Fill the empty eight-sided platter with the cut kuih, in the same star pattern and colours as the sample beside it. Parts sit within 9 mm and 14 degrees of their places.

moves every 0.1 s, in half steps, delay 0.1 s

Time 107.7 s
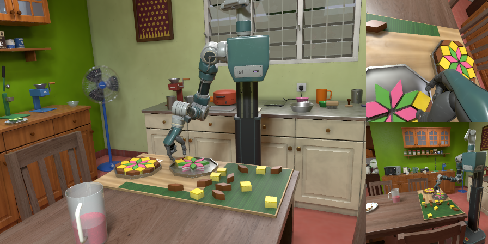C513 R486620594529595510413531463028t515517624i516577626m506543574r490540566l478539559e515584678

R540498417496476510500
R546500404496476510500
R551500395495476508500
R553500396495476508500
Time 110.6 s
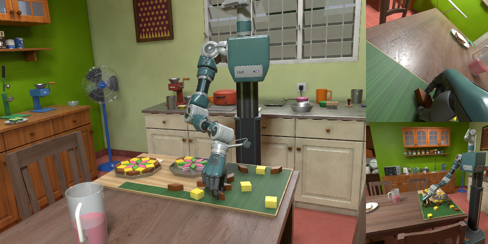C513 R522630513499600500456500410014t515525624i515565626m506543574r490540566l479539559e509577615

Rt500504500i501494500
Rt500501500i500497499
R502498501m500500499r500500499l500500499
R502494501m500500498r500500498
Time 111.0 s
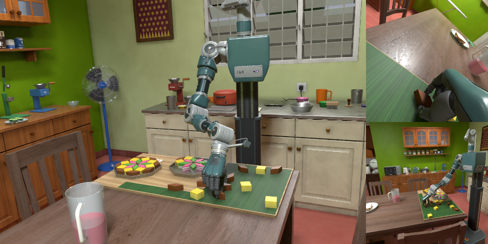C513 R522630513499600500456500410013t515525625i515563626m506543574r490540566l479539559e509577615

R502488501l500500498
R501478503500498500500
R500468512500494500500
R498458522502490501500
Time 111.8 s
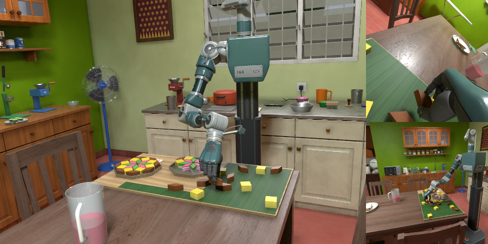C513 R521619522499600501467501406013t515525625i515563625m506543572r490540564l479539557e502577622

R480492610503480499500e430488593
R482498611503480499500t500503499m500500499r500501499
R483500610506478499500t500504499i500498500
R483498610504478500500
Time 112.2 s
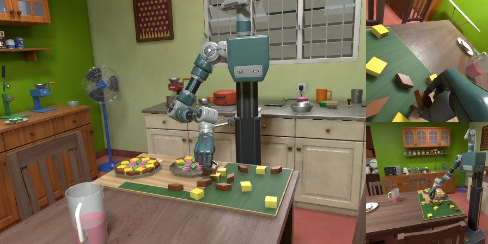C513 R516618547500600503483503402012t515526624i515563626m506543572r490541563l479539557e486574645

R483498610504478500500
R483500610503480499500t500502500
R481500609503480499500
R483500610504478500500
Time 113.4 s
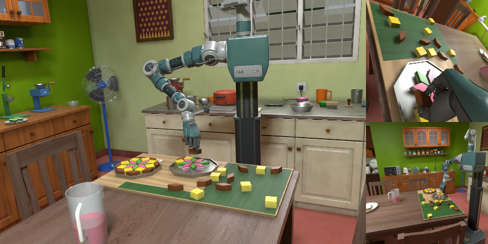C513 R505618610496600509526510404012t515526624i515563626m507543571r490541563l479539557e455520679

R497510527502488501500
R500504512502494501500
R502500501
hold
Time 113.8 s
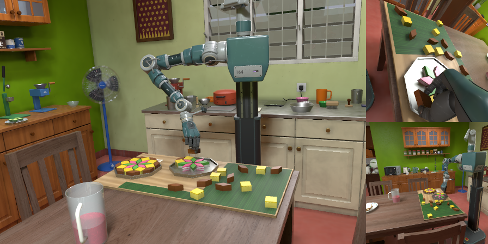C513 R504619614496599510532511406012t515526624i515563626m507543571r490541563l479539557e454516678

hold
R501508498
R500516496
R500528496
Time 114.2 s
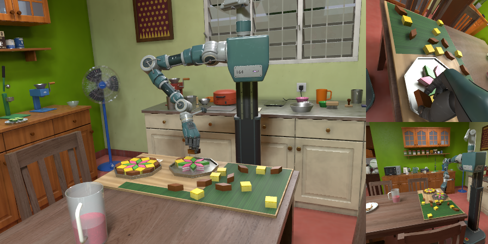C513 R504620614496599510532511406012t515526624i515563626m507543571r490541563l479539557e454517678

R501534498
R502534501
R502526501
R502514501
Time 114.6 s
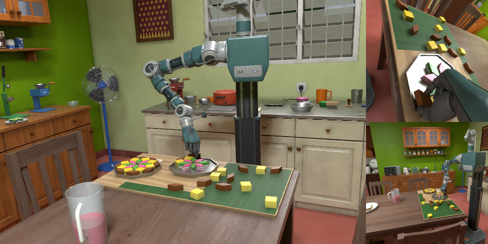C513 R504627613496599510532511406012t515526624i515563626m507543571r490541563l479539557e457524682

hold
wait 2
R503502499t500501500i500499500
Rt500499500i500499500
R502502501i500501500
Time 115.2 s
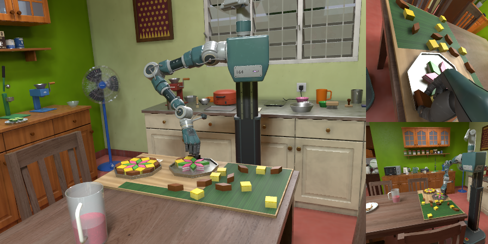C513 R504628613496599510532511406012t515526625i515563626m507543571r490541563l479539557e458527682

R502502501t500498500i500502500
R502500501t500498500i500503500
R503496499t500497500i499503500
R503480499t500492500i499510500m500500501r500500501l500500501
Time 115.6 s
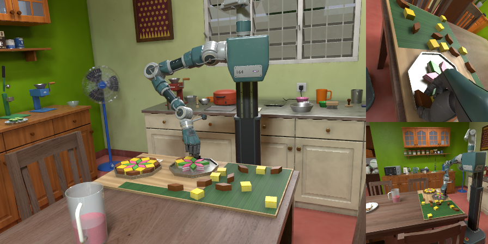C513 R504628614496599510532511406015t515524625i515564626m507543571r490541563l479539557e458527683

R504466498500502500500t500488500i500515500m500500502r500500502
R510460495500506500500t500487500i500515499l500500502
R522466488500512500500t500493500m500500502r500500502
R539478475498518499500t500498500
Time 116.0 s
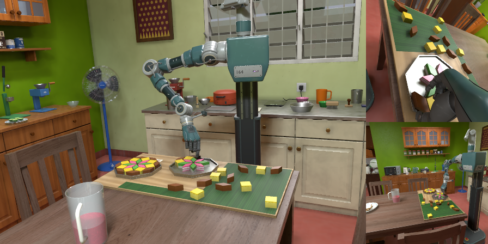C513 R504623613496599510530511405033t515513625i515579626m507543573r490541565l478539558e456522681

R558490463496522500500
R577498452496524500500
R592500440496524500500
R601500433496524500500
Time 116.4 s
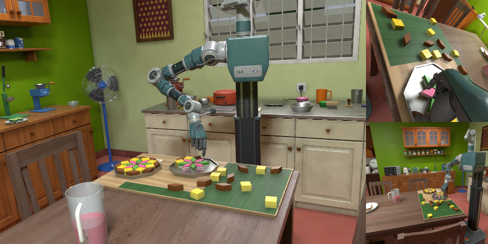C513 R515620607498600509517509402038t515511625i515583625m507543574r490541566l478539559e464538686

R602500434497524501500
R602500434497524501500
R601500433496524500500
R601500433496524500500e623592443
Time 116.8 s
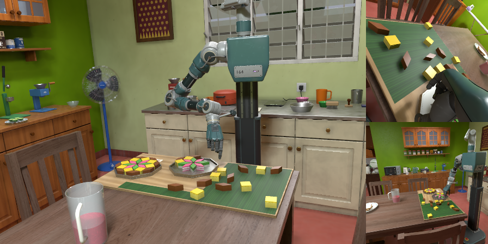C513 R537620591499600506499506400038t515511625i515583625m507543574r490541566l478539559e493575679

R600502435497524501500
R601500436496524502500
R601502436494524501500e620546433
R600506438496524500500e592530421
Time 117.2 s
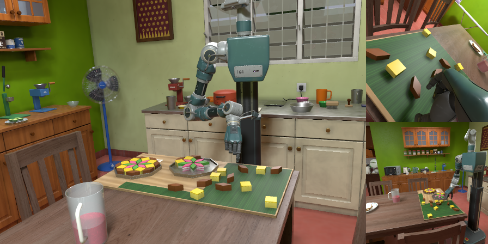C513 R555620580499600504484504401038t515511625i515583625m507543574r490541566l478539559e512585670

R591514441496522500500e578520424
R571516455496522502500e572510446
R549516471496522502500
R526508488497516501500
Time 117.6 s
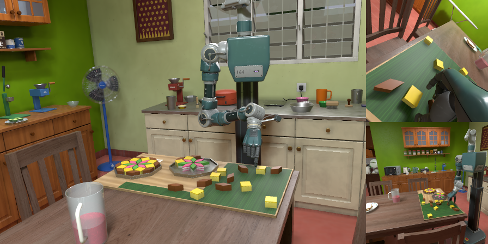C513 R573622568499600501469501405038t515511625i515583625m507543574r490541566l478539559e530590656

hold
R502500501
hold
hold
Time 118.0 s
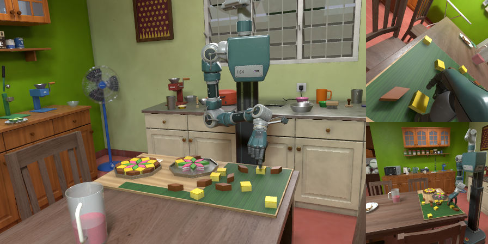C513 R576623566499600500462499407038t515511625i515583625m507543574r490541566l478539559e535590654

hold
R500514500t500503500i500497500
R498528499500498500500t500505500i500495500
R499534502i500495500
R499526502t500504500i500495500
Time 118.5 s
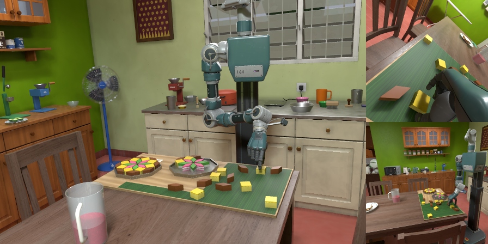C513 R575626566499600500463499407034t515513625i515580625m507543574r490541566l478539559e534590655

R502514501t500503500i500495500
Rt500504500i500495500
Rt500504500i500495500
Rt500505500i500495500
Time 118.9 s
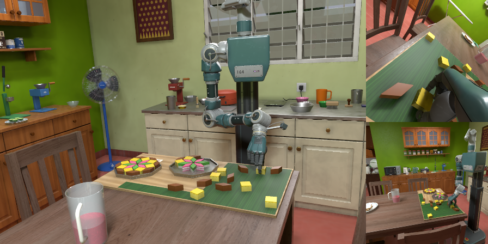C513 R575630566499600500463499407026t515517625i515574625m507543574r490541566l478539559e534590655

Rt500505500i500495500
Rt500505500i500495500
Rt500503499i500498499m500500499r500500499
R502496501i501498499m500500498r500500498l501500499
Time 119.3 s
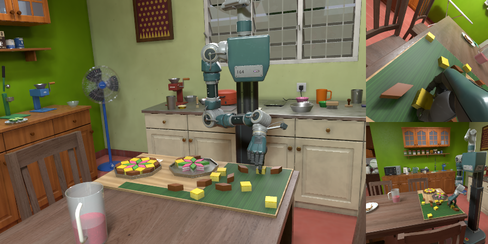C513 R575629566499600500463499407021t515521625i515570626m507543574r490541566l478539559e534590655

R502488501l501500498
R501480503m500500498r500500498
R493470507497508501500
R482460514493516503500
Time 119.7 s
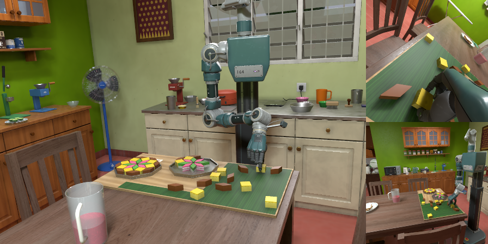C513 R575627566499600500463499407020t515522624i515570625m507543572r490541564l479539558e534590655

R465456530490524505500
R446460542489530507500e485498543
R426468558487532509500e471494557
R412476565489534510500e460488567
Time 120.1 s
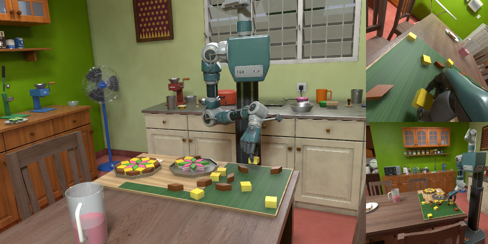C513 R567619572495600493447492415020t515522624i515570625m507543571r490541563l479539557e534590661

R404486570489534510500e457482577
R404494570489532510500e455478576
R405500568490532512500e456474574
R405502568492532514500e458470568
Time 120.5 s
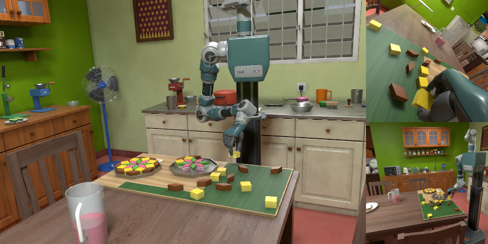C513 R547616586487598487431482430020t515522624i515570625m507543571r490541563l479539557e525587676

R406502566492534514500t501501500m500500499l500500499e460466564
R408500568493534512500e462466561
R410500564493534512500e468466555
R417502561493532515500e476470546
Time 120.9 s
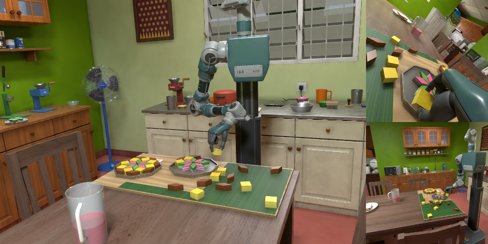C513 R528616599476596485419472449020t515521624i515570625m507543571r490541563l479539557e517580689

R435506547495532516500
R458510533496530514500
R482508514497520508500
R495504504500510504500
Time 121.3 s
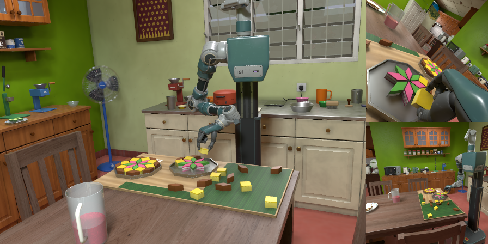C513 R515617608465593487413463468020t516521624i515570625m507543570r490541563l479539557e515576696

R501500498
hold
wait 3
R502500497
hold
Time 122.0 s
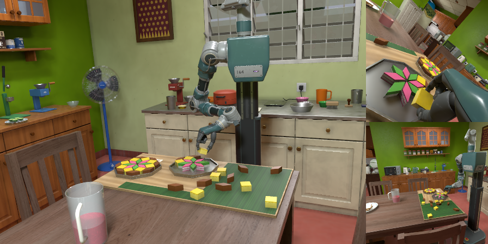C513 R515617608464593488412462470020t516521624i515570625m507543570r490541563l479539557e516577695

hold
hold
R498508499
R494516499
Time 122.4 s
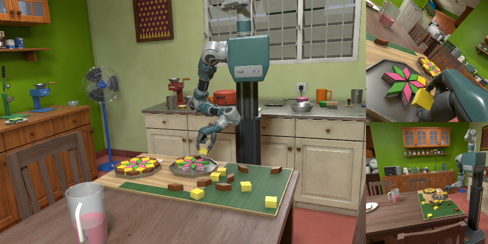C513 R515617608464593488412462470020t516521624i515570625m507543570r490541563l479539557e517577695

R489526495500498500500
R487534494
R487532494
R492526497
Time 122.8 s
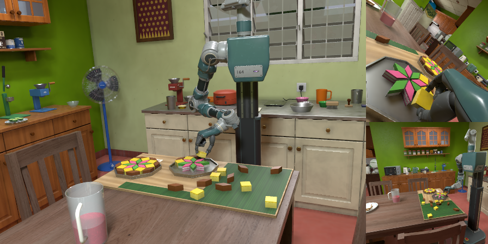C513 R512623607464593488413462469020t516521624i515570625m507543570r490541563l479539557e515577695

R497514498
hold
hold
hold
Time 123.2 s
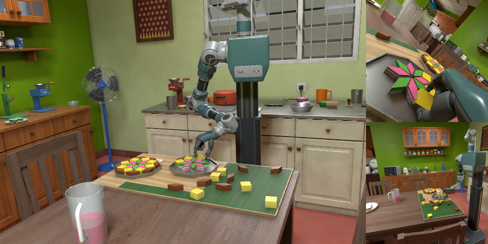C513 R512626607464593488413462469020t516521624i515570625m507543570r490541563l479539557e515577694

R502502501t500501500i500499500
R500502500t501500500i500499500
R500502500t500499500i500501500
Rt500498500i500502500
Rt500497500i500503500
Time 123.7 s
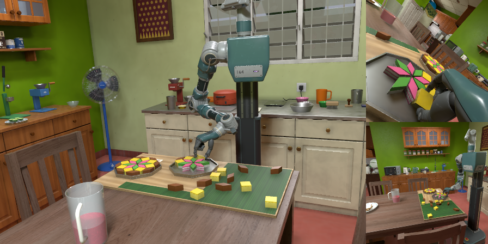C513 R511626607464593488413462469021t516521624i515570625m507543570r490541563l479539557e515577695

R503496499i500504500m500500501r500500501l500500501
R503482499t500498500m500500502r500500502l500500502e491498499
R503468499i500503500m500500503
R507468493502494497500t499499500r500500502
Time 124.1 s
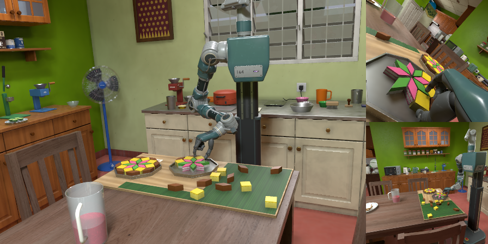C513 R511625607464593488413462469026t516518624i515574625m507543571r490541564l479539558e515577695

R518480486504486493500l500500501
R534490472505478489500
R550496461507476485500m500500501
R569500446507474485500
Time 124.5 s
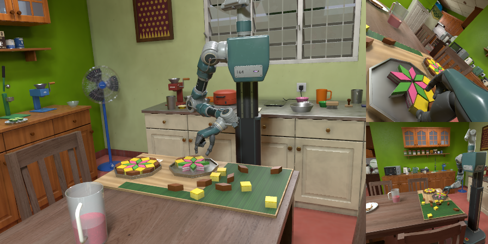C513 R516620603471595487415468459028t515517624i515576625m507543573r490541566l478539559e513577693

R583500436507472485500e521530447
R588500430508472486500e525534438
R588500430510472485500e530532434
R590500431511472486500e537530433
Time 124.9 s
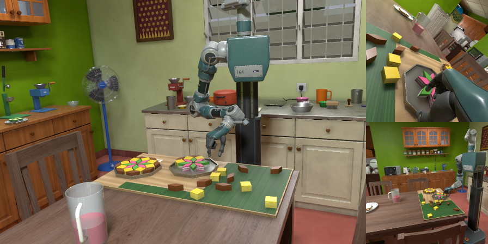C513 R530620592481597488420477444028t515517624i515576625m507543574r490541566l478539559e517582684

R590500431511472486500e539526430
R586506434510472488500e537522429
R580512437510472488500
R561516451512472489500
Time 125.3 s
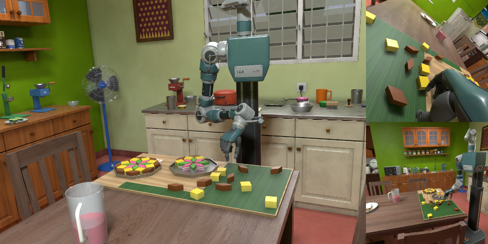C513 R550621577492600494432490427028t515517624i515576625m507543574r490541566l478539559e526589667

R543514465512474489500
R521508485507482493500
hold
hold
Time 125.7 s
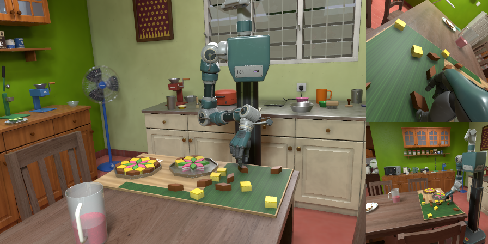C513 R557624571499600500443499418028t515517624i515576625m507543574r490541566l478539559e527589662

hold
R503500499
R503508499t500505500i500496500e490500494
R502522501e472498487
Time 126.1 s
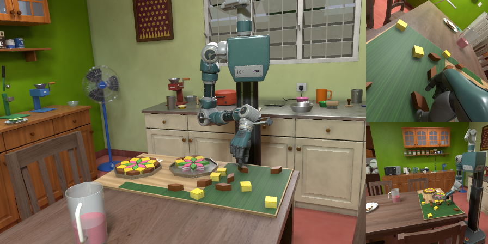C513 R558624571499600500444499417026t515518624i515575625m507543574r490541566l478539559e527589661

R501532503t500505500i500496500e470498488
R499532502t500504500i500496500e480498494
R502520501t500504500
R502510501t500504500i500497500
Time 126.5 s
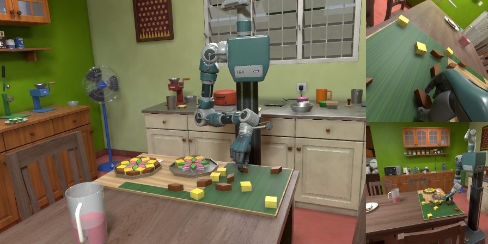C513 R557629572499600500444499417019t515523624i515570625m507543574r490541566l478539559e523589660

Rt500504500i500497500
R502500501t500504500i500497500
Rt500505500i500497500
Rt500505500i500497500
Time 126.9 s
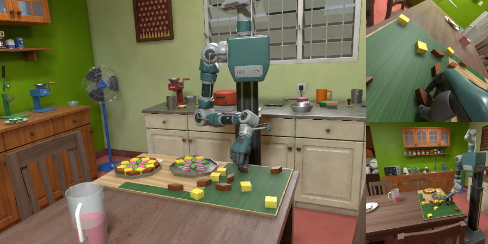C513 R557630572499600500444499417013t515528625i516567625m507543574r490541566l478539559e522589660

Rt500501500i499500500
R502498501t500501499i500499499m500500499r500500499
R502492501m500500498r500500498l501500499
R502484501t500503500i500496500
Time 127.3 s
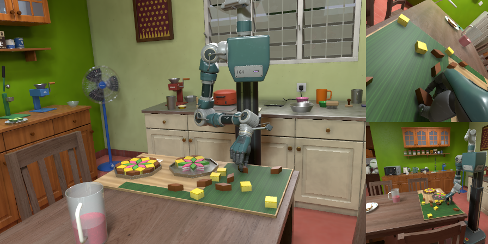C513 R557629572499600500444499417012t515529624i515567625m507543573r490541565l479539559e522589660

R498474503503498499500t500503500i500497500m500500498l500500498
R491464511504496498500r500500499l500500499
R475458522505496496500e483496520
R458458537507494497500e471490536
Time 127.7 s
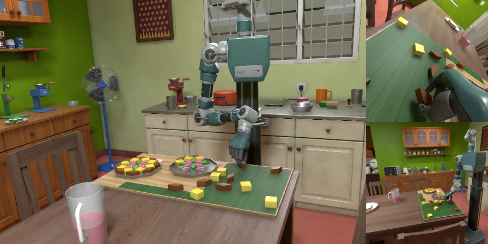C513 R556624573500600501445501416011t515529625i515567625m507543572r490540564l479539557e522589660

R441464553507494497500
R425474566507492497500
R414486576508492495500
R409492578508492495500
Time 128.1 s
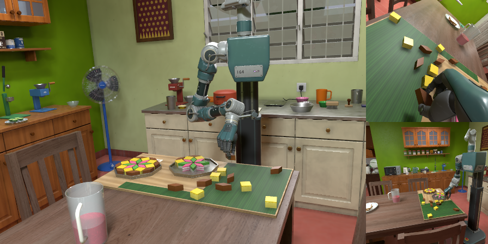C513 R541618586503600507450508414011t515529625i515566625m507543571r490540564l479539557e508583674

R413498575509494496500e399430574
R419504569509494496500e402420566
R432508559509494496500e415420553
R449512544509492496500e436434538
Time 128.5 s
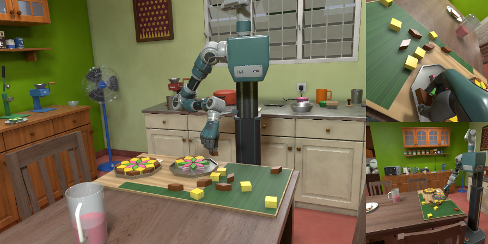C513 R525618599506599512453514413011t515529625i515566625m507543571r490540564l479539557e493572685

R471510524e459458519
R489506510
hold
hold
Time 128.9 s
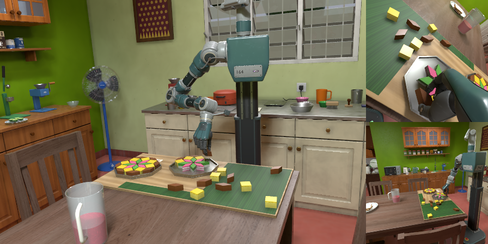C513 R520619604507599516456517412010t515530625i515566625m507543571r490540564l479539557e485563690

R503508502504496505500
R504516505508494510500
R504528505
R504534505
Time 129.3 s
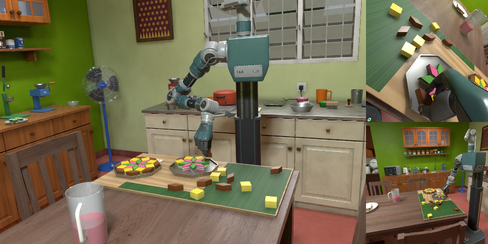C513 R520622605503598519458519411010t515530625i515566625m507543571r490540564l479539557e485564689

R505532503
R503526502
R502514501
hold
